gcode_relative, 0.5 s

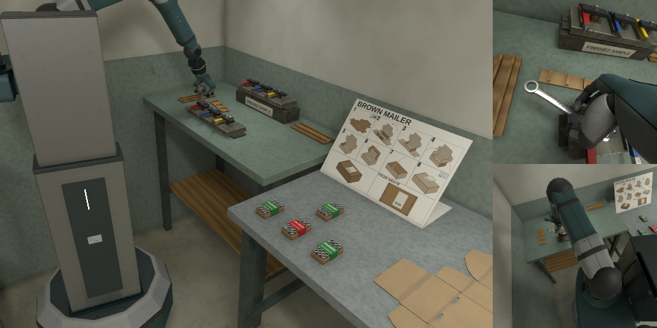R 301 -553 922, 35 26 -90, -27 -89 -36, 1, tips 16 34 107, 19 56 108, 7 45 62. Base. Camera -1326 -35 1536, 79 -37 -50, -40 -91 4

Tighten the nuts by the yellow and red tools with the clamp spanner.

G91 G1 X10.1 Y1.1 Z6.3 A0.0 B0.0 C0.7 S0.0
